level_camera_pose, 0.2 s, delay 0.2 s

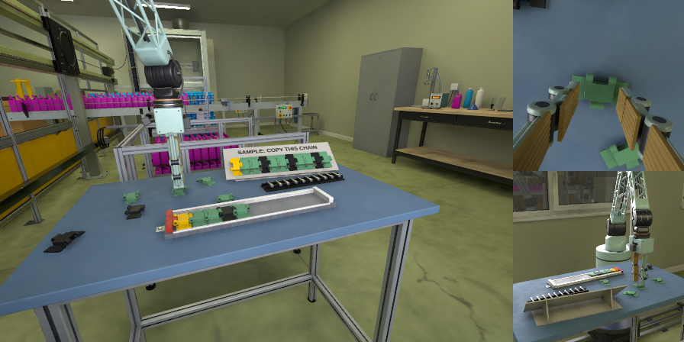R -279 275 787, 0 100 0, -26 0 97, 52. Camera 324, -1 31 95, 100 3 0
R430569447500600500474500597052

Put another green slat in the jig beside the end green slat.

R430573447500600500474500597052
